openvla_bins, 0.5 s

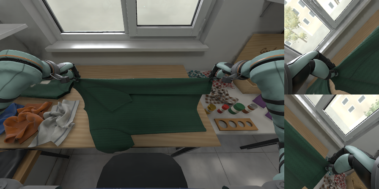R 329 -78 451, 0 44 90, 0 -90 44, 0, tips 13 30 105, 18 41 105, 3 40 105. L -306 -77 451, 0 44 90, 0 90 -44, 0, tips 13 -29 105, 18 -41 105, 4 -42 105. Base. Head 0 46. Camera 1388, 0 -62 -78

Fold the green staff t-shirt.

128 128 128 128 128 128 0 128 128 128 128 128 128 128 128 128 128 128 129 128 128 128 0 128 128 128 128 128 128 128 128 128 128 128 128 128 128
